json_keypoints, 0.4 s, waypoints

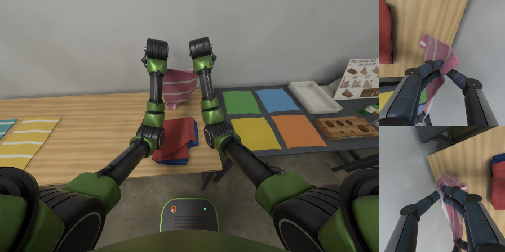R 792 -42 1133, 42 4 -91, -90 14 -41, 2, tips 0 -11 146, 12 8 147, -12 9 146. L 776 148 1134, 42 2 -91, 87 28 41, 0, tips 0 9 146, 12 -5 147, -12 -7 147. Base. Head 0 54. Camera 109 1 1534, 58 0 -82, 0 -100 0
{"right": {"points": [741.5, -46.5, 1241.7, 801.6, -43.6, 1137.3, 781.9, -40.6, 1128.4], "thumb": [0.0, -10.7, 146.1], "index": [11.5, 7.9, 146.7], "middle": [-11.5, 8.7, 146.3]}, "left": {"points": [725.6, 144.8, 1242.5, 785.0, 150.5, 1137.9, 767.6, 144.9, 1129.6], "thumb": [0.0, 9.1, 146.4], "index": [11.5, -5.1, 147.2], "middle": [-11.5, -7.4, 147.5]}, "base": [0.0, 0.0, 0.000], "head": [0.001, 0.950]}

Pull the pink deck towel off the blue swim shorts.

{"right": {"points": [725.8, -51.0, 1327.6, 799.4, -47.2, 1232.3, 782.7, -43.9, 1221.7], "thumb": [0.0, 14.6, 132.3], "index": [11.5, -11.0, 137.4], "middle": [-11.5, -9.9, 138.1]}, "left": {"points": [709.5, 146.3, 1328.1, 783.7, 153.9, 1233.4, 767.5, 147.9, 1222.5], "thumb": [0.0, -17.6, 131.1], "index": [11.5, 14.6, 137.0], "middle": [-11.5, 12.9, 137.3]}, "base": [0.1, 0.1, 0.000], "head": [-0.002, 0.950]}
